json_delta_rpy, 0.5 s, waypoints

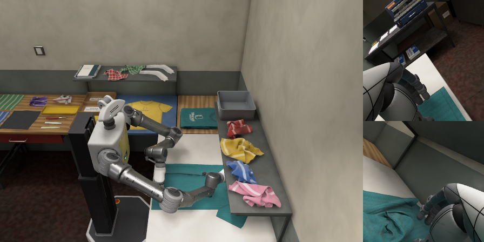R 791 -40 72, 32 30 -90, 66 61 43, 34, tips 14 25 134, 26 75 136, 6 76 136, -11 72 131. L 337 -164 102, 0 0 -100, -1 100 0, 30, tips 15 -28 134, 25 -74 135, 7 -74 135, -11 -74 132. Base. Camera 502 -1286 1485, -1 80 -61, 100 2 0

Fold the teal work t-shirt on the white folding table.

{"right": {"position": {"x": -17.5, "y": 64.1, "z": 2.5}, "rotation": {"roll": -5.3, "pitch": 5.5, "yaw": -2.4}, "grip": 0.34, "thumb": {"thumb_x": 0.1, "thumb_y": -0.2, "thumb_z": -0.1}, "index": {"index_x": -1.2, "index_y": 1.5, "index_z": -0.7}, "middle": {"middle_x": -0.1, "middle_y": 0.9, "middle_z": 0.0}, "ring": {"ring_x": 0.0, "ring_y": 4.3, "ring_z": 0.4}}, "left": {"position": {"x": 0.2, "y": 0.6, "z": 0.2}, "thumb": {"thumb_x": 0.3, "thumb_y": 0.3, "thumb_z": 0.1}, "middle": {"middle_x": -0.5, "middle_y": -0.6, "middle_z": 0.0}, "ring": {"ring_x": 0.0, "ring_y": 0.1, "ring_z": 0.0}}, "base": {"forward": 0.0, "left": -0.1, "turn_left": 0.0}}
